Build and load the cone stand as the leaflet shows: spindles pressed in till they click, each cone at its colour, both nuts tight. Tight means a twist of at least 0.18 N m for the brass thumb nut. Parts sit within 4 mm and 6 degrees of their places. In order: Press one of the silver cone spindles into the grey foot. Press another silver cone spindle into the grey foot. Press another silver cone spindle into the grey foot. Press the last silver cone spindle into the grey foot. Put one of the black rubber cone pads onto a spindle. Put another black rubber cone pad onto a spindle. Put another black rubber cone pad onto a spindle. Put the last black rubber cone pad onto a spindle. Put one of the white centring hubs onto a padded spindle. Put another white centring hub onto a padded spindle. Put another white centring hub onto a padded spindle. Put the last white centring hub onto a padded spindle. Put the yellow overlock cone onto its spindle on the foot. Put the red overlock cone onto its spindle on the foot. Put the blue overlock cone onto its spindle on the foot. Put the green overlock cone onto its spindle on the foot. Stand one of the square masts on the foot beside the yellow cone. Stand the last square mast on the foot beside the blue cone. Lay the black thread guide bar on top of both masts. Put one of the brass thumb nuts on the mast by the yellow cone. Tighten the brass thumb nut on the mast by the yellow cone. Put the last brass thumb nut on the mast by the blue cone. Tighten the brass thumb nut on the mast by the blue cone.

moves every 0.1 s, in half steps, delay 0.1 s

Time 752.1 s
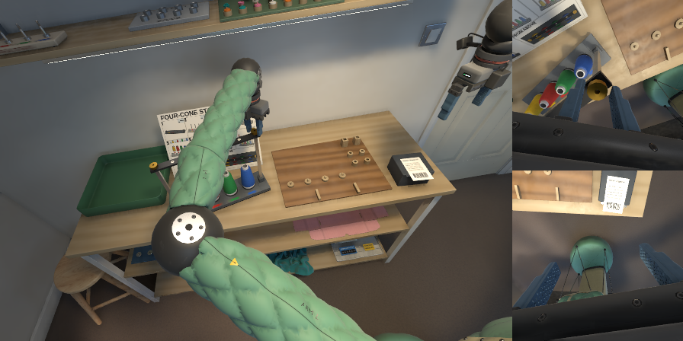C549 R624612383500600500592500540110e748561357 L483643414500600500593500464034e463593288

L501496498500396500466e515488515
L499498497500430500500
L499496497500472500500
hold
L500498496500504500500
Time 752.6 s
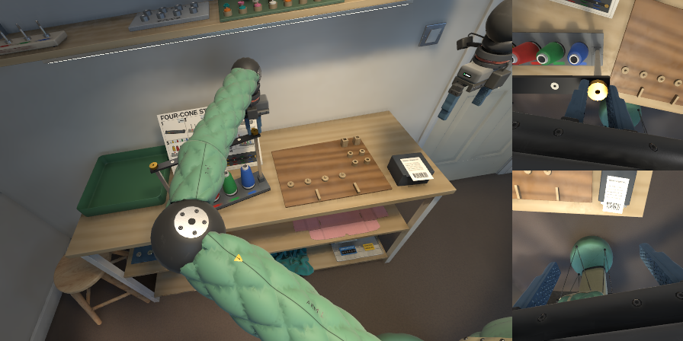C549 R624612383500600500592500540110e748561358 L483642414500600500599500515025e464590287

L500498496500536500500
L501498498500580500500e501526519
L501498498500600500500e502524517
L501498498500604500500
L500498496500604500500e499528518
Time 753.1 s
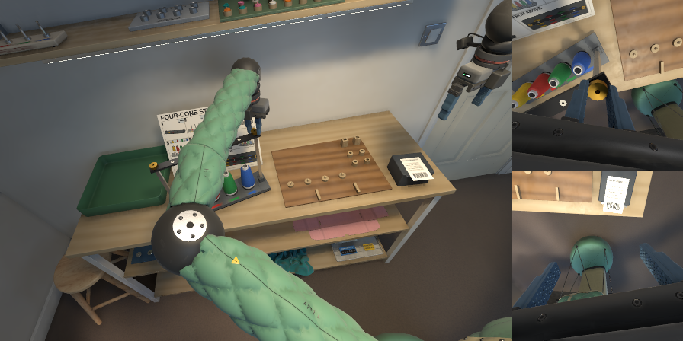C549 R624612383500600500592500540110e748561357 L483642414500600500585500447025e462594288

L500498496502606501500e500522516
L501498498502608501500
L501498498500604500500e503524520
L501498498500606500500
L501498498500606500500e504522518
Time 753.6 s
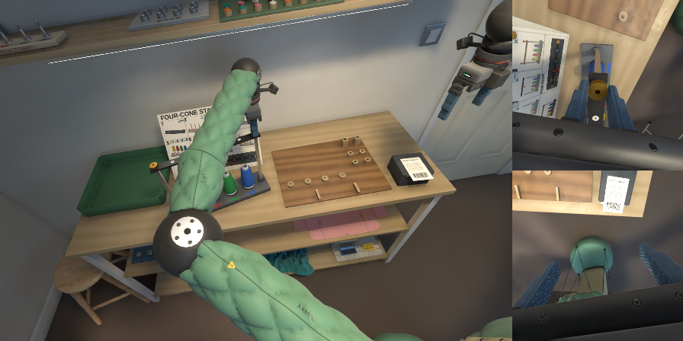C549 R624612383500600500592500540110e748561358 L483642414500600500500500400025e461599289

L502498496500606500500
L502498496500606500500e503522515
L499498497501606498500
L499498497501608498500e504520518
L501498498500606500500
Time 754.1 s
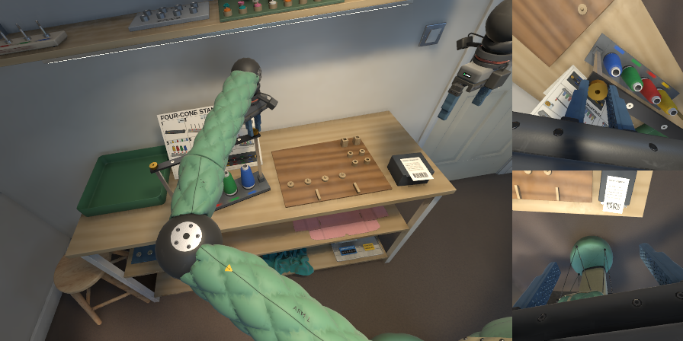C549 R624612383500600500592500540110e748561357 L483643414500600500415500448025e460602289

L502498496500586500500e505516516
L502498496500544500500
hold
hold
L499498497501500498510
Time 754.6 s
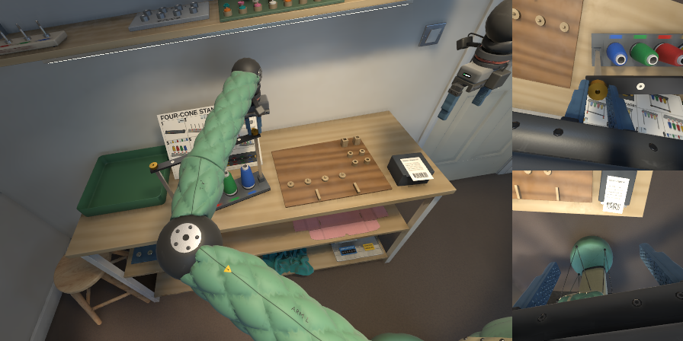C549 R624612382500600500592500540110e748561358 L483643414500600500401500485025e460604289

L499498497500500500509
hold
hold
L501498498501494498500
L501496498501458498500
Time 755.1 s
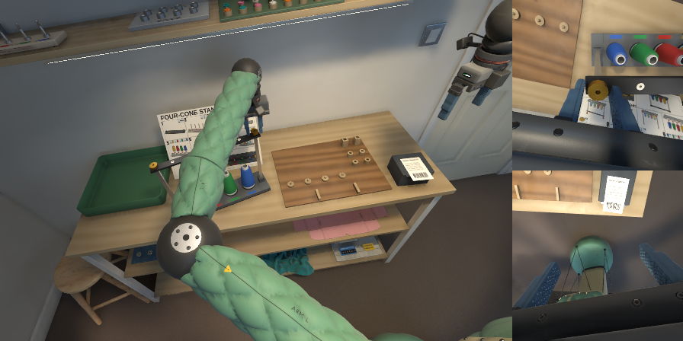C549 R624612383500600500592500540110e748561358 L483643414500600500401500483034e460604289

L500496496500418500500e510496515
L500496496500400500500
L501496498500396500500e513488514
L501496498500394500500
L501496498500394500500e511492513
